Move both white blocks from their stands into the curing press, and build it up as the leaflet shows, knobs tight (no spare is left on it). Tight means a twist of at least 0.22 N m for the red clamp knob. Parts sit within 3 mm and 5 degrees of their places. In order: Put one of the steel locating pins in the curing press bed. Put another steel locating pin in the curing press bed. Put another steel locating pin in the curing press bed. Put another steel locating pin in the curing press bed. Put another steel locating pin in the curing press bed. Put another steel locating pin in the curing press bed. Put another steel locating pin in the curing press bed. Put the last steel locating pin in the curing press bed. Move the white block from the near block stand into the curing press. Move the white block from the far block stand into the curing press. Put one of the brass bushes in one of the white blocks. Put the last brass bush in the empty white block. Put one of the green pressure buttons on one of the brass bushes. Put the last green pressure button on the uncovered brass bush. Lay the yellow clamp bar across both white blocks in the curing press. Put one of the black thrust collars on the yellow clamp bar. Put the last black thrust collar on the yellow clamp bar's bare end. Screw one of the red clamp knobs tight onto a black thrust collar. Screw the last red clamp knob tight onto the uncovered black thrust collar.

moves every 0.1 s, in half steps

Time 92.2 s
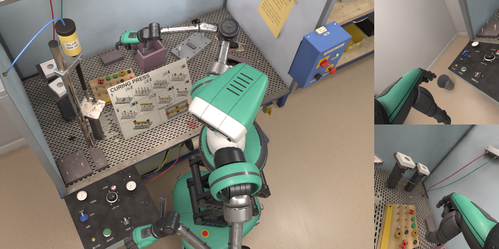C559 R435863565476597511405475518047t515504625i515588626m506543575r490540566l479539560e553819559 L470876342499600500598501518096t515512623i521394624m504394625r487393622l472396602e557879320

R443584500496464485500t500512500i500489500
R443590497497464487500t500510500i500488500
R445598493497466487500t500509500i500488500
R451604491498468488500t500509500i500489500
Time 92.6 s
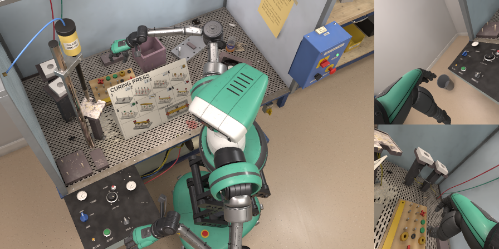C559 R422884564486599502401486491024t515518625i516571626m506543575r490540566l479539560e536829563 L470876342499600500598501518096t515512623i521394624m504394625r487393622l472396602e557879320

R457606488498472488500t500510500i500494500
R466606486500476490500t500504499i500494499m500500499
R472606481499480493500t501516495i502482494m500500497r500500498l500501498
R479602481499486496500t500503500i499500500m501500500r500501500l500501500
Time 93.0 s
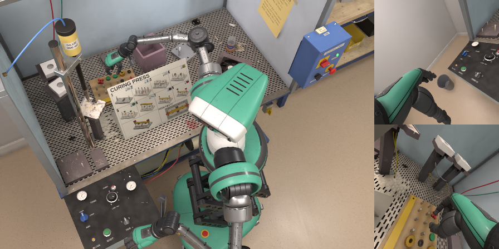C559 R415906561493600499404493473007t515529623i516559624m506543573r490540566l479539559e522838562 L470876342499600500598501518096t515512623i521394624m504394625r487393622l472396602e557879320

R488596482499490496500t501508498i501494498m500500499r500500499l500500499
R495578484500494497500t499494502i498509503m500500501r500500501l500500501
R499560486t499496501
R501540492l500500501
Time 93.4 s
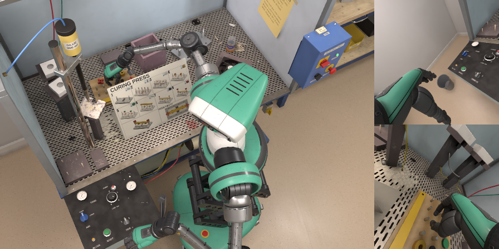C559 R413922558496600498405495468007t515530624i515562625m506543574r490540566l479539559e515844560 L470876342499600500598501518096t515512623i521394624m504394625r487393622l472396602e557879320

R502528493500498500500
R502516496i500501500
hold
R499500498
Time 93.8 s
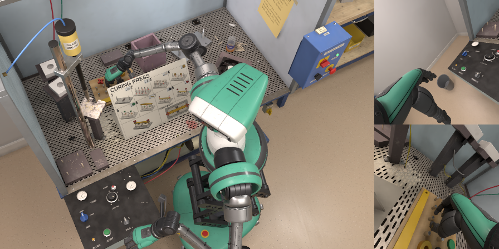C559 R413926557496600498406495468009t515529624i515563626m506543574r490540566l478539560e514846560 L470876342499600500598501518096t515512623i521394624m504394625r487393622l472396602e557879320

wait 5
R500498500
hold
hold
hold
R496508501
R491516502500502503500
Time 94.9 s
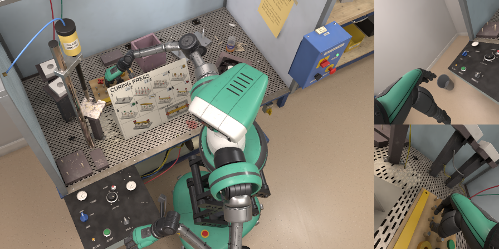C559 R413927557496600498405495468010t515529624i515563626m506543574r490540566l478539560e514846559 L470876342499600500598501518096t515512623i521394624m504394625r487393622l472396602e557879320

R493522501
R497518500500500500500
R500514500
R500508500
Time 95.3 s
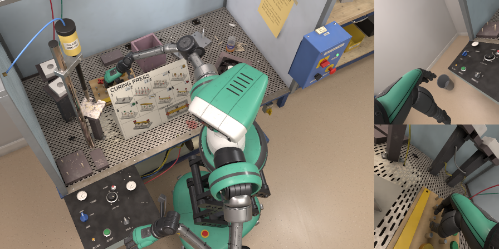C559 R412930557495600498405494468010t515529624i515564626m506543574r490540566l478539560e512848559 L470876342499600500598501518096t515512623i521394624m504394625r487393622l472396602e557879320

hold
hold
R500500500t500503500i500496500
Rt500505500i500494500
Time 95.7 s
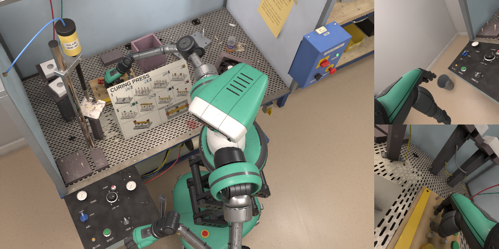C559 R412931557495600498405495468007t515530624i515562626m506543574r490540566l478539560e512848558 L470876342499600500598501518096t515512623i521394624m504394625r487393622l472396602e557879320

Ri500494500
Rt500504500i501494500
Rt500504500i501494500
Rt500504500
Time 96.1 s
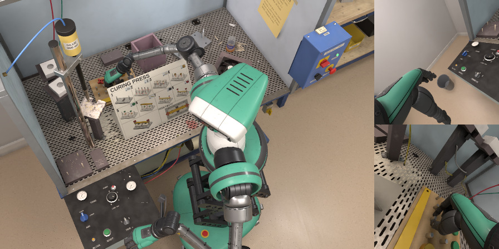C559 R412931556495600498405495468001t515534625i516556627m506543574r490540566l478539560e512848558 L470876342499600500598501518096t515512623i521394624m504394625r487393622l472396602e557879320

Rt501503499i501494498
Rt501508497i502489495m500500498r500500497l500500498
Rt501513495i502486494m500500497l501500497
R500496500i502488495m500500497r500500497
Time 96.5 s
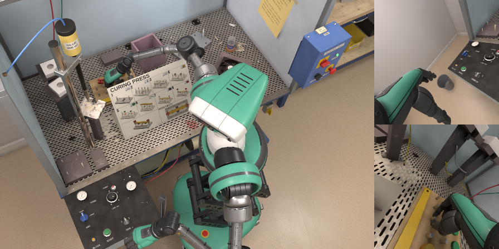C559 R412931557495600498405495468000t514535624i516554625m506543572r490540563l479539557e512848558 L470876342499600500598501518096t515512623i521394624m504394625r487393622l472396602e557879320

R502490499t502514496i502488496m500500497r500500497l501501497
R500482500m500500497r500500497
R503474500t503513496i502487495m500500497r500500497l500500498
R510464510500502500500m500500497r500500497l500500498
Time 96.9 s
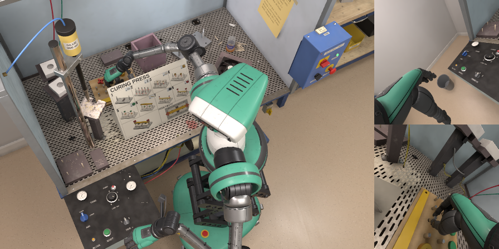C559 R412928557495600498405494468000t514536624i516555626m506543568r490540560l479540555e513847559 L470876342499600500598501518096t515512623i521394624m504394625r487393622l472396602e557879320

R522456518500504500500
R538444534500508500500t502512496m500500497r500501497l500501498
R552434545500510500500
R564430556500510500500
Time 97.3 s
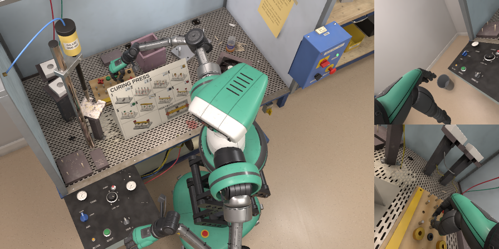C559 R419918563495600499404494473000t514535624i516555626m506544565r490541557l479541552e521840562 L470876342499600500598501518096t515512623i521394624m504394625r487393622l472396602e557879320

R569432560497512500500m500501498r499501499l500501499e572454509
R573436565499512498500
R574438566499512498500
R574440566500512500500t503513496m500501499r500502499l500500499
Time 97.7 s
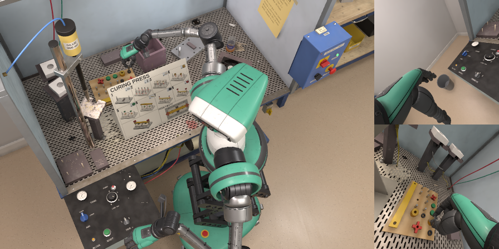C559 R435903577494600499402494482000t514535624i516555626m506545563r490542556l478542551e536830563 L470876342499600500598501518096t515512623i521394624m504394625r487393622l472396602e557879320

R574442566500514500500
R575446568499514498500
R579452570499514498500
R579454570500512500500
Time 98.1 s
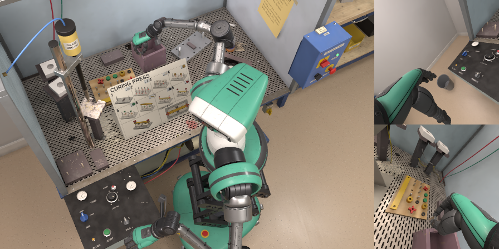C559 R451892591494600499401494492000t515535624i516555626m506546563r490543556l478542551e549825561 L470876342499600500598501518096t515512623i521394624m504394625r487393622l472396602e557879320

R581458571500514500500
R582464573499514498500
R583470574499514498500
R584478576500514500500
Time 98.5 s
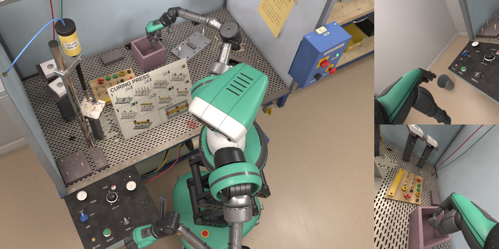C559 R467885606494600499400494501000t515535624i516555626m506546563r490543556l478542551e558823558 L470876342499600500598501518096t515512623i521394624m504394625r487393622l472396602e557879320

R586488577500516500500
R586502577500516500500
R583516574500514497500
R578538568500512497500
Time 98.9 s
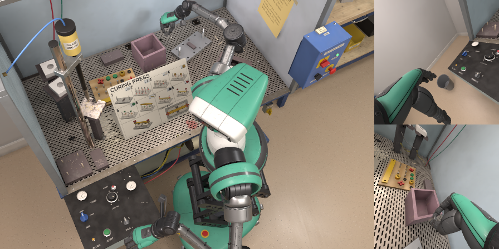C559 R484887621494600500401494512000t515535624i516555626m506546563r490543556l478542551e563826557 L470876342499600500598501518096t515512623i521394624m504394625r487393622l472396602e557879320

R572558563502512499500e499530506
R558580553500510500500e498548504
R547592542500508500500e492562509
R530600527500506500500
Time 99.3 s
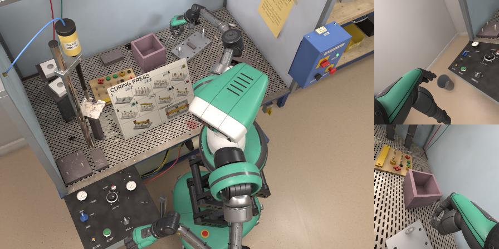C559 R496903631494600500402494518000t515535624i516555626m506546563r490543556l478542551e562836559 L470876342499600500598501518096t515512623i521394624m504394625r487393622l472396602e557879320

R521598519
R510580510502502499500
R507560505
R503544500e493536501
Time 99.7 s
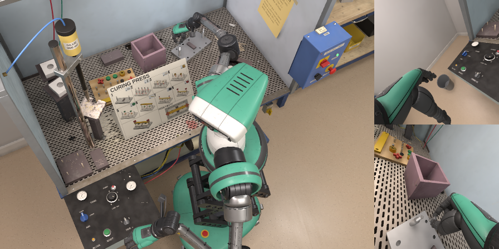C559 R498917633494600500402494519000t515535624i516555626m506546563r490543556l478542551e559846560 L470876342499600500598501518096t515512623i521394624m504394625r487393622l472396602e557879320

R503536500
R500522500
R501510502
hold
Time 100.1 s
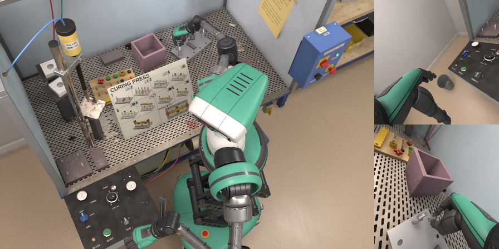C559 R498923633494600501402494519000t515535624i516555626m506546563r490543556l478542551e558850560 L470876342499600500598501518096t515512623i521394624m504394625r487393622l472396602e557880320

hold
hold
R493506503503500497500
R487512506505500496500
R488514504
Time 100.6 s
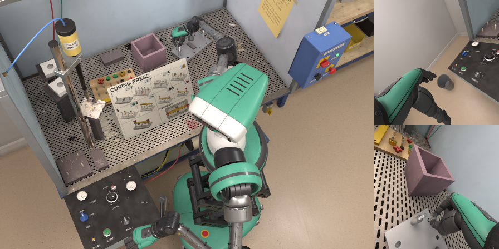C559 R496924634496600503402495519000t515535624i516555626m506546563r490543556l478542551e557850560 L470876342499600500598501518096t515512623i521394624m504394625r487393622l472396602e557879320

R494514502
R498512501
R498510501
R498508501
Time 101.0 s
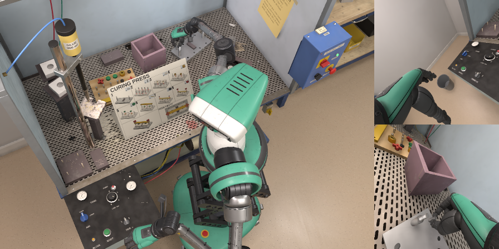C559 R496927635496600503402495519000t515535624i516555626m506546563r490543556l478542551e555852560 L470876342499600500598501518096t515512623i521394624m504394625r487393622l472396602e557879320

R500506500
R500504500
hold
hold
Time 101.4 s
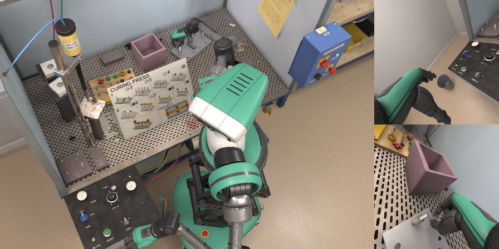C559 R496928635496600503402495519000t515535624i516555626m506546563r490543556l478542551e554853560 L470876342499600500598501518096t515512623i521394624m504394625r487393622l472396602e557880320

R500498500
hold
R500502500
R500506500
